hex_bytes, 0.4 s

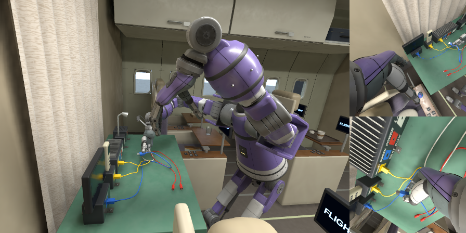R -141 473 865, 1 28 -96, -16 95 28, 2, tips 15 34 124, 16 56 125, 7 45 63, -11 43 55. L 20 154 466, 33 93 19, 94 -34 5, 96, tips 15 12 123, 21 -106 124, 4 -106 125, -13 -107 122. Base. Camera 569, 2 29 96, 100 -6 0

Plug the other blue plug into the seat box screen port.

A92A0C678A80AAA9E4FFC800800800800800800800800800800800800800800800800800800000800800800800800800800800800800800800800800800
